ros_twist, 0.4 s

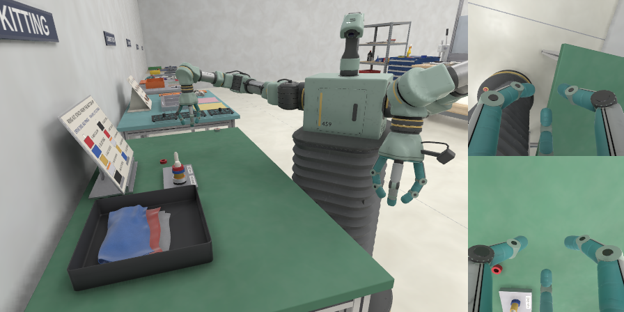R 125 -708 133, 0 0 -100, -37 93 0, 59, tips 0 -37 147, 32 19 147, -32 19 146. L 467 220 140, 17 0 -99, 99 0 17, 38, tips 0 27 146, 23 -13 146, -23 -13 146. Base. Camera 1137 245 481, -77 -53 -37, -55 83 -5

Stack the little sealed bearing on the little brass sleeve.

right_twist: {linear: {x: -0.172, y: -0.062, z: -0.013}, angular: {x: 0.01, y: -0.01, z: -0.40}}
right_gripper: {position: 0.060}
right_thumb: {thumb_x: 0.000, thumb_y: 0.000, thumb_z: 0.000}
right_index: {index_x: 0.000, index_y: 0.000, index_z: 0.000}
right_middle: {middle_x: 0.000, middle_y: 0.000, middle_z: 0.000}
left_twist: {linear: {x: 0.000, y: 0.000, z: 0.000}, angular: {x: 0.00, y: 0.00, z: 0.00}}
left_gripper: {position: 0.037}
left_thumb: {thumb_x: 0.000, thumb_y: 0.000, thumb_z: 0.000}
left_index: {index_x: 0.000, index_y: 0.000, index_z: 0.000}
left_middle: {middle_x: 0.000, middle_y: 0.000, middle_z: 0.000}
cmd_vel: {linear: {x: 0.000, y: 0.000}, angular: {z: 0.000}}
